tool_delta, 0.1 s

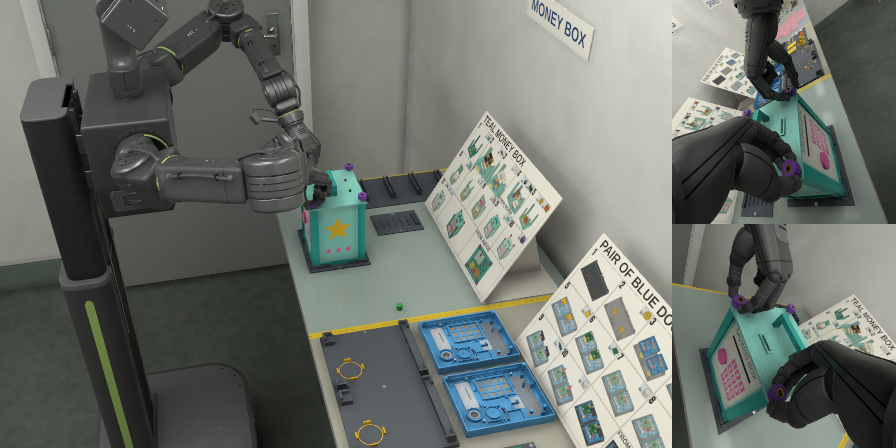R -70 906 1369, -1 100 -1, 70 1 71, 15, tips 12 25 104, 20 53 105, 6 52 105, -8 34 55, -18 33 50. L -99 905 1505, -1 100 2, -63 -2 78, 13, tips 13 -26 105, 21 -52 106, 5 -52 105, -8 -34 54, -18 -33 49. Base. Camera 1092, -1 58 82, 100 2 0

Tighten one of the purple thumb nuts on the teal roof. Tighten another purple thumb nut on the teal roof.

R500501500499500544486t502519493i498491497m499490496r500500497l501500498 L499499499501500543487t501481493i497513495m499508496r500500498l500500499 B500500500
